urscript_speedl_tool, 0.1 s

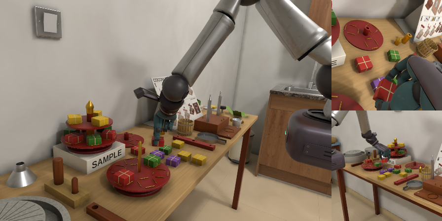R -16 299 757, -13 99 -1, -6 0 100, 23, tips 15 21 124, 15 72 125, 6 45 63, -10 43 56, -22 42 51. Base. Camera 395, 2 25 97, 100 -7 0

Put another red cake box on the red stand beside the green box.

speedl(in_tool([0.167, -0.106, 0.017, 0.08, 0.02, -0.53]), a=5)
rq_move(235)
set_thumb([0.000, 0.000, 0.000])
set_index([0.000, 0.000, 0.000])
set_middle([0.000, 0.000, 0.000])
set_ring([0.000, 0.000, 0.000])
set_little([0.000, 0.000, 0.000])
set_base([0.000, 0.000, 0.00])
